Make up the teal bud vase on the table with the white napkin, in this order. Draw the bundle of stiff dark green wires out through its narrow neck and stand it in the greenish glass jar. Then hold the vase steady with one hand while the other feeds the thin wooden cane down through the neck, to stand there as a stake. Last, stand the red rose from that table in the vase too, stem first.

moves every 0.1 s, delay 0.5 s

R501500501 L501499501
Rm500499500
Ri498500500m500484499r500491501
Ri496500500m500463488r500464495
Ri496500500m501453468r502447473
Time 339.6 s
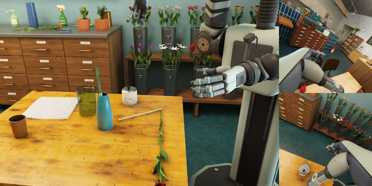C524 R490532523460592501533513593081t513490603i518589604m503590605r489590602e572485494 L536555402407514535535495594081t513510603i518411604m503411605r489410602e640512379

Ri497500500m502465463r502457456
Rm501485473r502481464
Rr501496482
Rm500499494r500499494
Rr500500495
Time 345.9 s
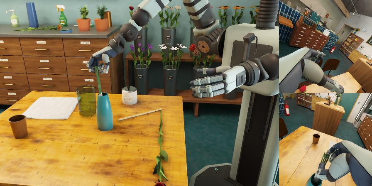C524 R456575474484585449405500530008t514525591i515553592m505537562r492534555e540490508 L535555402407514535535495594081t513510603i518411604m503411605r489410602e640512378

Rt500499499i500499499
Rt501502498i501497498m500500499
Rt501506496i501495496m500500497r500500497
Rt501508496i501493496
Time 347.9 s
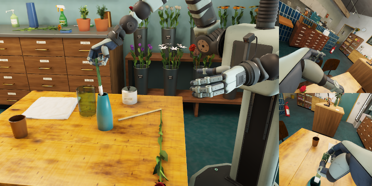C524 R456563474484585449405500530001t515528591i516546592m505538553r492536548e546487510 L535555402407514535535495594081t513510603i518411604m503411605r489410602e640512378

R497462506500503500500e509499495
R489474516500508500500e502501491
R482488526500513500500
R478501531499516500500
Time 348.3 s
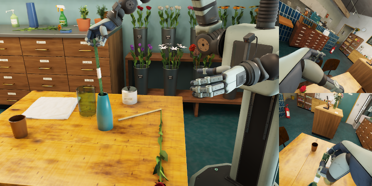C524 R456545474484585449405500530001t515529591i516546592m505538553r492536548e553484513 L535555401407514535535495594081t513510603i518411604m503411605r489410602e640512378

R478508533499517500500
R478509533500517500500
R480508531500516500500
R483507526500514500500
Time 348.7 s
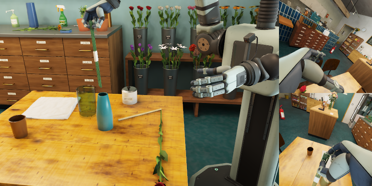C524 R451533481478585452409500541001t515529591i516546592m505538553r492536548e555484511 L536555401407514535535495594081t513510603i518411604m503411605r489410602e640512379

R487506520500511500500
R491504515501508501500
R495502510501505501500
hold
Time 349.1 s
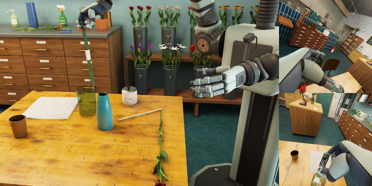C524 R440537495467585458422501563001t514529591i516546592m505538553r492536548e548487509 L535555402407514535535495594081t513510603i518411604m503411605r489410602e640512379

R501499501500501500500
hold
hold
L501500501
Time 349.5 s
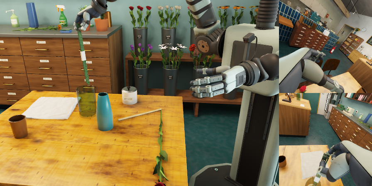C524 R435539502462585463431500572001t514529591i516546592m505538553r492536548e544489508 L535555402407514535535495594081t513510603i518411604m503411605r489410602e640512379

R501503500e498505498 L501504501e499505500
R501510500e498512498 L501510501e499512500
R501517501e499518499 L501517500e500518499
R501521501e498521499 L501522500e499524497
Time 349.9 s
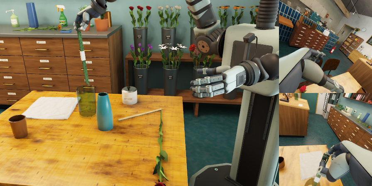C524 R435539502461585464432500573001t514529591i516546592m505538553r492536548e543489508 L535555402407514535535495594081t513510603i518411604m503411605r489410602e640512379

R501524500e498522499 L501525500e498527496
R501522500e498522499 L501522500e499523498
R501520501e498521499 L501520500e499522499
R502519501e499520499 L501519501e499521499
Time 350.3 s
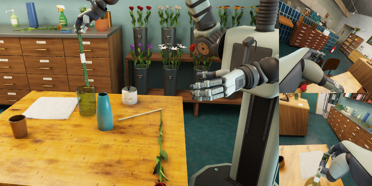C524 R435544502461585464432500573001t514529591i516546592m505538553r492536548e543493507 L535560402407514535535495594081t513510603i518411604m503411605r489410602e640516378

R502518500e499520499 L501518501e499520500
R501517500e499521499 L501518501e500519500
R501518501e499521500 L501518501e500520500
R501519501e499521500 L501519501e500521500
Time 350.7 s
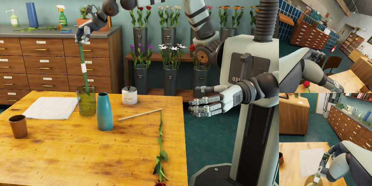C524 R435555502461585464432500573001t514529591i516546592m505538553r492536548e543503507 L535571401407514535535495594081t513510603i518411604m503411605r489410602e640527377

R501519500e499521499 L501519500e500520500
R501517500e499521499 L501517500e500518501
R501512500e500520499 L501512500e501513504
R501504501e500511499 L501505501
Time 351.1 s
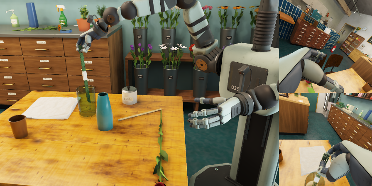C524 R435563502461585464432500573001t514529591i516546592m505538553r492536548e543512507 L535579402407514535535495594081t513510603i518411604m503411605r489410602e640536377

hold
hold
hold
hold
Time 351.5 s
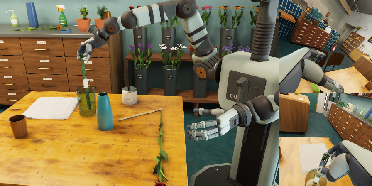C524 R435571502461585464432500573001t514529591i516546592m505538553r492536548e543520507 L535587402407514535535495594081t513510603i518411604m503411605r489410602e640544378

R496501503498500498500
R491503508496500495500
R484506513493500491500
R480507516491500489500
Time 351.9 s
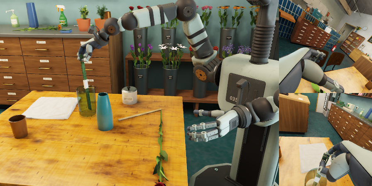C524 R435571502461585464432500573001t514529591i516546592m505538553r492536548e543521507 L535587402407514535535495594081t513510603i518411604m503411605r489410602e640544379

R480509516492500489500
R483509513493500491500
R490508509495500494500
R496507505497500497500
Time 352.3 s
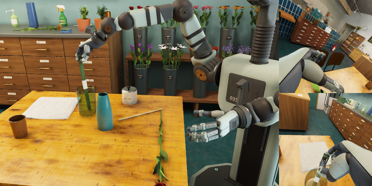C524 R432572504466585460432507573001t514529591i516546592m505538553r492536548e540522509 L536587402407514535535495594081t513510603i518411604m503411605r489410602e640544379

R500503502499500499500
Rt501506497i501493496
R501499500t500502499i500498499
Rt500499500i500501500
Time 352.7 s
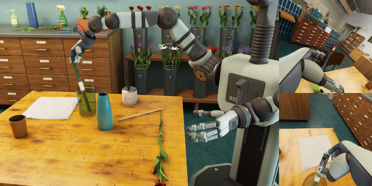C524 R423577510480584450435527571001t514529591i516546592m505538553r492536548e525532519 L535587402407514535535495594081t513510603i518411604m503411605r489410602e640544379

hold
Rt500499500i500501500
Rt500499500i500501500
Rt500497500i500503500
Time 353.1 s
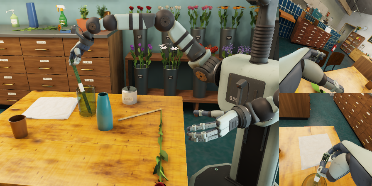C524 R423578511481584449435528571001t514528591i516546592m505538553r492536548e524533519 L535587402407514535535495594081t513510603i518411604m503411605r489410602e640544379

Rt500493500i499508499m500499503r500499502
Rt500491500i499511499m500499506r500499504
Rt499490501i498512500m500498506r500499505
Rt499494500i499508500m500500505r500499505
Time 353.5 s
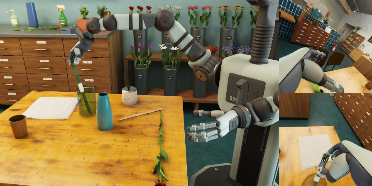C524 R423578511481584449435528571004t514527591i515548592m505538553r492536548e524533519 L535587402407514535535495594081t513510603i518411604m503411605r489410602e640544379

Rt500498500m500500504r500499504
Rt500500499
Rm500500502
hold
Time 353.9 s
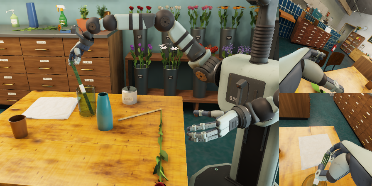C524 R423578511481584449435528571015t514519591i514557591m505537557r492535550e524533519 L535587402407514535535495594081t513510603i518411604m503411605r489410602e640544379

hold
R503491504
R507483509
R518479514502501498500
R529481514505501497500
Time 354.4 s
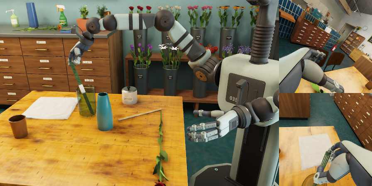C524 R423578511481584449435528571021t514516590i514563592m505536562r492533555e524533519 L535587402407514535535495594081t513510603i518411604m503411605r489410602e640544379

R541493508509502495500
R550506502512503493500
R552514499513504493500
R550518496512504493500t500502500i500498500
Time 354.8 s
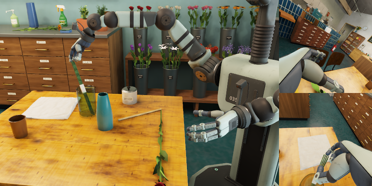C524 R426573515481585450436528571021t514516590i514563592m505536562r492534555e527530521 L535587402407514535535495594081t513510603i518411604m503411605r489410602e640544379

R549522494512504492500t500501500
R547525491512504493500t500504500i500496499m500500499r500500499
R543529486512503493500t500502500i500498500m500500501r500500501
R539533481511503493500t500502500i500498500m500501500r500501500e516507464
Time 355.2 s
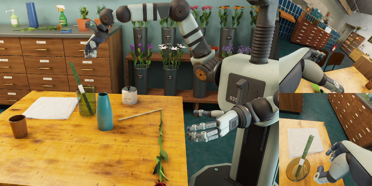C524 R446574517487593465441521578021t514516590i514563592m505536562r492534555e542520513 L536587402407514535535495594081t513510603i518411604m503411605r489410602e640544379

R531536477510503494500t500499500i500500501m500500501r500500501
R525538473509503494500t501500500
R518539472507502495500
R513540472506502496500e487515479
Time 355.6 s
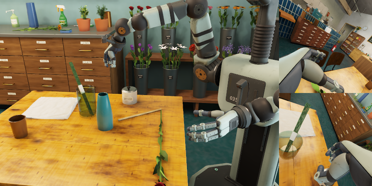C524 R467586513495598483447512584017t514519590i514560591m505536562r492533555e555518500 L536587402407514535535495594081t513510603i518411604m503411605r489410602e640544379

R510541475505502497500i500500499e482515485
R508540480504501497500t499500500e479515489
R506537487e478514493
R504533492501500499500e480514493
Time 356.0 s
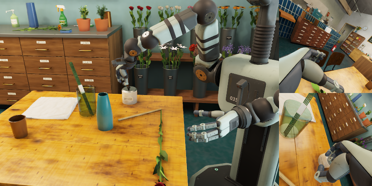C524 R478601503502600496452505587017t514519590i514560592m505537563r492534556e558522488 L536587402407514535535495594081t513510603i518411604m503411605r489410602e640544379

R502525497
R501516499500500500500
R501507501
hold
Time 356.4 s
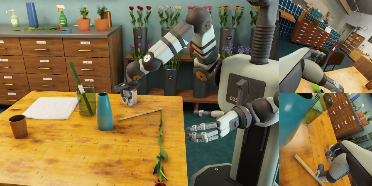C524 R482619493507600503454501589016t514519590i514560591m505537563r492534556e551529481 L536587401407514535535495594081t513510603i518411604m503411605r489410602e640544379

R500500501
hold
Rt500501500i500499500
R500502500m500500499
